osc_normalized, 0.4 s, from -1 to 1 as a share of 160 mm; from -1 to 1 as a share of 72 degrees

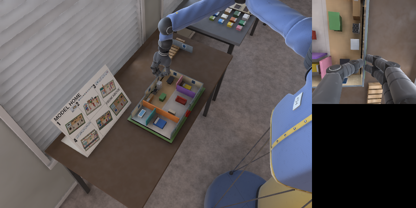R 768 -436 91, 10 2 -100, 95 -29 9, 0, tips 0 -11 176, 15 10 178, -15 11 177. Base. Camera 526 592 1285, 14 -55 -82, -97 -26 1

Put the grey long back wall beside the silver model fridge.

[-0.013, 0.000, -0.047, 0.008, -0.004, 0.000, 1.00, 0.000, 0.000, 0.000, 0.000, 0.000, 0.000, 0.000, 0.000, 0.000, 0.000, 0.000, 0.000]
